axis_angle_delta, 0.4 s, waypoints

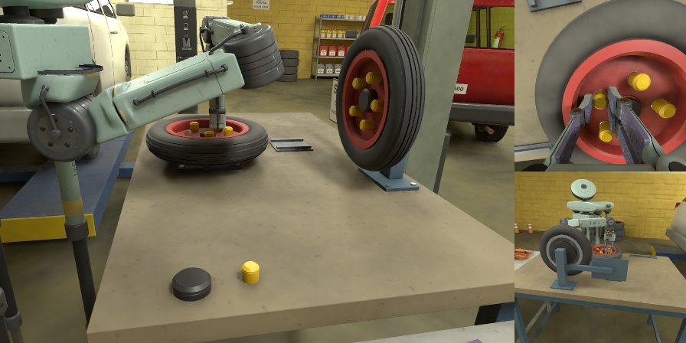R 406 411 103, 1 0 -100, 16 -99 0, 24. Base. Camera 652 -634 357, -11 93 -35, 99 13 3

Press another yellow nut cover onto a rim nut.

position: 0.1 0.0 -0.6; rotation: -0.95 0.30 0.00 0.3; gripper: 1.3
base: 0.0 0.0 0.0
